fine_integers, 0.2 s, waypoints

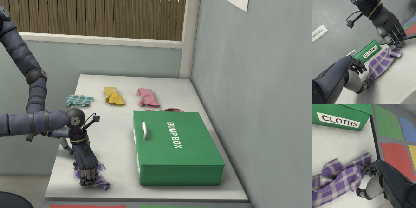R 569 -357 29, -31 21 -93, 76 -53 -37, 52, tips 15 13 124, 21 80 126, 4 81 126, -13 81 121, -27 82 109. L 534 -203 28, 59 -9 -80, -79 13 -60, 31, tips 15 -24 124, 21 -70 126, 4 -70 126, -13 -70 121, -27 -72 109. Base. Camera 773 -1542 832, 3 92 -39, 100 0 8
56921,-35682,2925,-24779,-12849,2515,5206,1514,1349,12437,2106,8039,12574,417,8072,12565,-1264,8084,12140,-2730,8243,10950,53383,-20285,2754,-17164,20085,-6697,3074,1489,-2405,12410,2100,-6960,12570,380,-6997,12554,-1262,-7045,12149,-2743,-7217,10921,0,0,0

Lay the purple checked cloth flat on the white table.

56934,-35701,2702,-24785,-12839,2516,5193,1521,1373,12434,2104,8061,12575,420,8078,12561,-1261,8126,12140,-2734,8258,10948,53891,-20377,2735,-17153,20092,-6704,3106,1495,-2328,12417,2097,-6965,12568,382,-7002,12551,-1260,-7049,12146,-2750,-7231,10922,-1,1,1
